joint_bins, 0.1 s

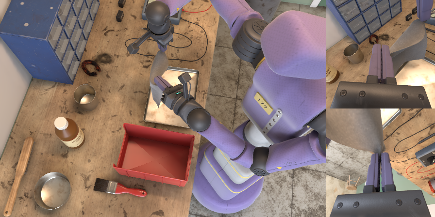R joints 108 107 -95 123 -88 107 8, 188 -368 241, -9 -2 -100, 16 -99 0, 3. L joints 30 -12 -56 93 -129 41 -50, 266 -270 250, 9 -99 -14, -93 -3 -37, 1. Torso joints 508. Camera 501 114 1110, -21 -32 -92, -83 56 -1

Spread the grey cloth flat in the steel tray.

128 128 128 128 128 128 128 21 128 128 128 128 128 128 128 0 128
